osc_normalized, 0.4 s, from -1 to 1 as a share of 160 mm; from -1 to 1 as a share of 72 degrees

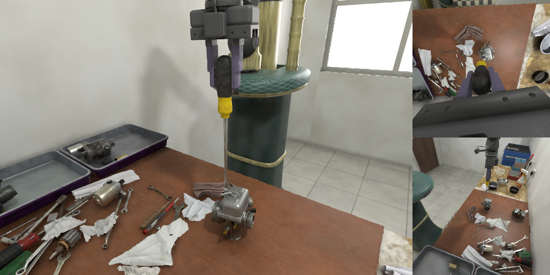R 539 240 346, 0 2 -100, -18 98 2, 33. Camera 926 498 437, -71 -57 -41, -61 79 -3

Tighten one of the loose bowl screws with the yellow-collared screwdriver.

[0.040, -0.023, -0.005, 0.002, 0.017, -0.453, 0.57]
